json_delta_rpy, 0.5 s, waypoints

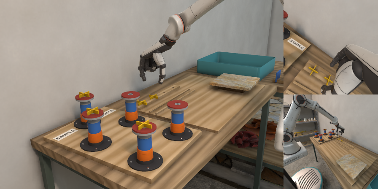R 756 -102 965, 0 1 -100, 99 -12 0, 47, tips 21 19 176, 21 114 178, 9 62 105, -14 57 94, -30 55 85. Base. Camera 151 1050 1355, 47 -81 -34, -87 -49 -4

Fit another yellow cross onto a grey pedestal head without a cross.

{"arm": {"position": {"x": 24.0, "y": -54.6, "z": -67.1}, "rotation": {"roll": -0.4, "pitch": -0.3, "yaw": -0.5}, "thumb": {"thumb_x": 0.1, "thumb_y": 0.7, "thumb_z": 0.0}, "index": {"index_x": 0.0, "index_y": 0.2, "index_z": 0.0}, "middle": {"middle_x": 0.0, "middle_y": -0.6, "middle_z": -0.6}, "ring": {"ring_x": -0.1, "ring_y": 0.1, "ring_z": -0.8}, "little": {"little_x": 0.3, "little_y": 0.1, "little_z": -0.3}}, "base": {"forward": 0.1, "left": 0.1, "turn_left": 0.0}}
